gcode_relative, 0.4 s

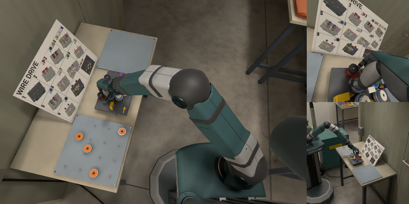R 423 525 955, -11 13 -99, 76 65 0, 22, tips 16 23 124, 15 77 126, 6 44 74. Base. Camera 13 329 1827, 39 -5 -92, -1 -100 5

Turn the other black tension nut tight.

G91 G1 X8.2 Y27.8 Z-0.1 A0.3 B0.0 C1.0 S19.8
M100 (index) -0.6 0.6 0.1
M100 (base) 0.0 0.0 -0.1
